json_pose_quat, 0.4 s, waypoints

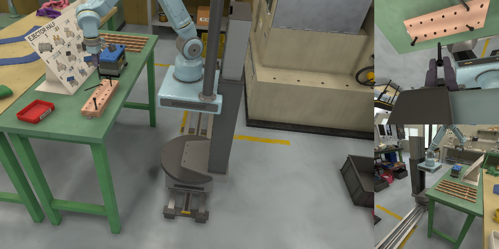R 425 293 1033, 0 0 -100, 1 -100 0, 12. Base. Camera -92 1323 1597, 8 -77 -63, -99 -14 4
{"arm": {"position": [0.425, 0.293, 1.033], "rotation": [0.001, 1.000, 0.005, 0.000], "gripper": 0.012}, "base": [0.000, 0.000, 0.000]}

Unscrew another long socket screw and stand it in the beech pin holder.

{"arm": {"position": [0.421, 0.334, 0.970], "rotation": [-0.001, 1.000, 0.005, 0.001], "gripper": 0.007}}
